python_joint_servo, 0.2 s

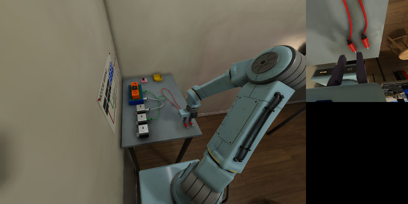R joints 56 35 46 129 -54 48 -173, 397 -131 55, -13 0 -99, 3 -100 -1, 26. Torso joints 519. Base. Camera 19 171 657, 68 -12 -72, -18 -98 0
arm.servo_j([0.973, 0.608, 0.800, 2.248, -0.940, 0.843, -3.023])
arm.gripper.move(0.026)
torso.move(0.519)
base.move(0.000, 0.000, 0.000)

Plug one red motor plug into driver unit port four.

arm.servo_j([0.974, 0.619, 0.807, 2.249, -0.961, 0.846, -3.021])
